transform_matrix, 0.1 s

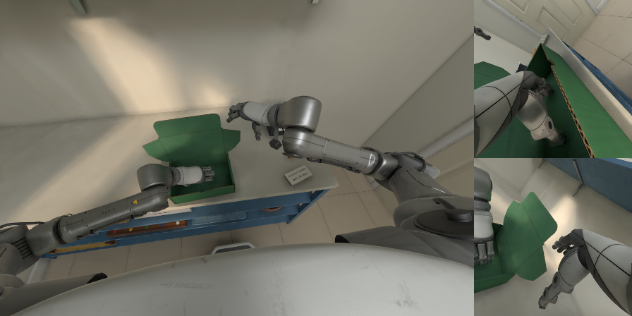R 532 -93 1044, 32 15 -93, 63 70 33, 104, tips 9 -10 133, 25 112 135, 6 112 136, -12 113 131. L 468 110 817, 36 -1 -93, -10 99 -5, 91, tips 10 3 133, 23 -104 135, 7 -104 135, -11 -105 131. Base. Head -8 56. Camera 122 -10 1479, 55 -8 -83, -14 -99 0
right matrix: -0.706 0.631 0.322 0.532 0.696 0.701 0.153 -0.093 -0.130 0.332 -0.934 1.044; gripper: 0.104; thumb: 0.009 -0.010 0.133; index: 0.025 0.112 0.135; middle: 0.006 0.112 0.136; ring: -0.012 0.113 0.131
left matrix: -0.927 -0.096 0.363 0.468 -0.107 0.994 -0.009 0.110 -0.360 -0.048 -0.932 0.817; gripper: 0.091; thumb: 0.010 0.003 0.133; index: 0.023 -0.104 0.135; middle: 0.007 -0.104 0.135; ring: -0.011 -0.105 0.131
base: 0.000 0.000 0.000
head: -0.140 0.979

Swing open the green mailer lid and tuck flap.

right matrix: -0.581 0.712 0.394 0.552 0.805 0.572 0.155 -0.077 -0.116 0.408 -0.906 1.049; middle: 0.006 0.112 0.135
left matrix: -0.929 -0.104 0.354 0.468 -0.112 0.994 -0.003 0.112 -0.352 -0.043 -0.935 0.806; gripper: 0.089; thumb: 0.010 0.002 0.134; index: 0.024 -0.104 0.135; ring: -0.011 -0.106 0.131
head: -0.140 0.976
